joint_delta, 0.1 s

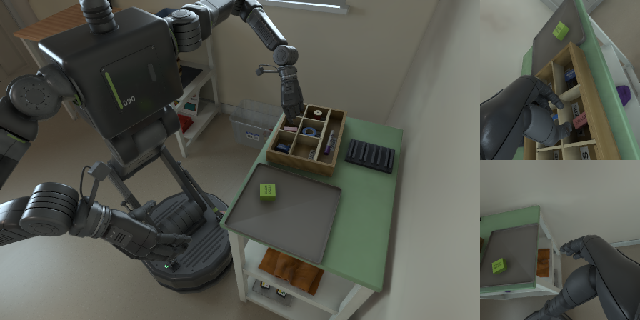R joints 33 64 -26 125 -99 65 -114, 395 -180 1031, -18 69 -71, 97 -1 -26, 96, tips 15 -12 123, 21 106 124, 4 106 125, -13 107 122, -28 104 102. L joints 89 108 -115 118 106 -31 -67, 293 436 881, 21 15 -97, -58 81 0, 13, tips 15 -27 124, 15 -67 125, 7 -43 74, -10 -40 66, -21 -39 59. Torso joints 328. Base. Camera 739 -277 1565, -48 46 -74, 73 68 -5

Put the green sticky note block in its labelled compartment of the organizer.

L500500502502497500501502t500503500i500497500m500500500r500500500l499500500 B500500500
